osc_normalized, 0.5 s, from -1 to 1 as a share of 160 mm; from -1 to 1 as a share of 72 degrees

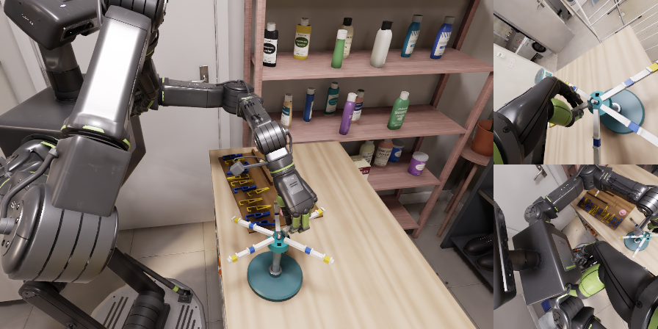R 172 -92 528, -82 1 -57, 42 68 -60, 49, tips 15 15 124, 21 79 125, 4 79 125, -12 80 122, -27 82 110. L 540 -52 191, 11 10 -99, -61 79 1, 6, tips 16 -36 124, 24 -56 125, 7 -57 125, -10 -43 56, -22 -42 51. Base. Camera 488 -596 759, -9 80 -59, 99 13 2

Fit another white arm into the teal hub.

[0.000, 0.000, 0.000, 0.000, 0.000, 0.000, -0.03, 0.000, 0.000, 0.000, 0.000, 0.000, 0.000, 0.000, 0.000, 0.000, 0.000, 0.000, 0.000, 0.000, 0.000, 0.000, -0.002, 0.012, -0.028, -0.043, 0.000, -0.007, 1.00, 0.000, 0.000, 0.000, 0.000, 0.000, 0.000, 0.000, 0.000, 0.000, 0.000, 0.000, 0.000, 0.000, 0.000, 0.000, 0.000, 0.000, 0.000]
